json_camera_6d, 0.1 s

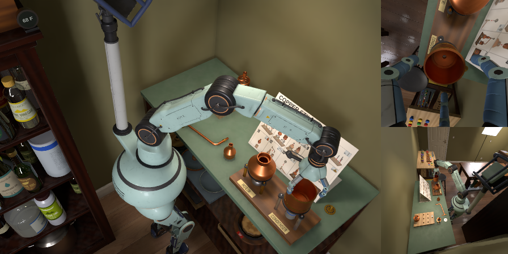R 416 210 1197, -1 65 76, 91 -31 28, 114, tips 0 -64 147, 57 33 147, -57 33 147. Base. Camera 2157, 0 -66 -75
{"arm": {"position": [0.416, 0.210, 1.197], "rotation": [-0.417, -0.692, 0.589, 0.909, -0.312, 0.277], "gripper": 0.114, "thumb": [0.000, -0.064, 0.147], "index": [0.057, 0.033, 0.147], "middle": [-0.057, 0.033, 0.147]}, "base": [0.000, 0.000, 0.000]}

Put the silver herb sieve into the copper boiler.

{"arm": {"position": [0.400, 0.184, 1.199], "rotation": [-0.417, -0.692, 0.589, 0.909, -0.312, 0.277], "gripper": 0.095, "thumb": [0.000, -0.055, 0.147], "index": [0.048, 0.028, 0.147], "middle": [-0.048, 0.028, 0.147]}, "base": [0.000, 0.000, 0.000]}
